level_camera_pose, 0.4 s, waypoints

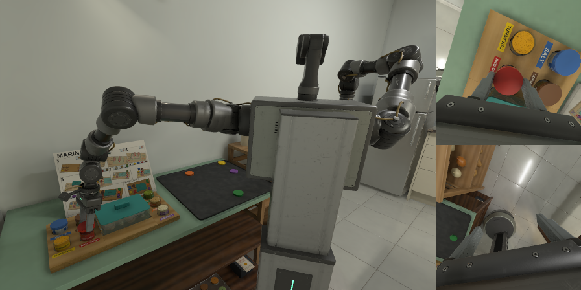R 684 223 1175, 0 100 0, 98 0 -22, 110. L -482 542 692, -14 98 -16, -75 0 66, 56. Base. Camera 1402, 1 30 95, 100 -3 0
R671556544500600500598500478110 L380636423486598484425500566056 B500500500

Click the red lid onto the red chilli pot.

L379639423484597485433501575044
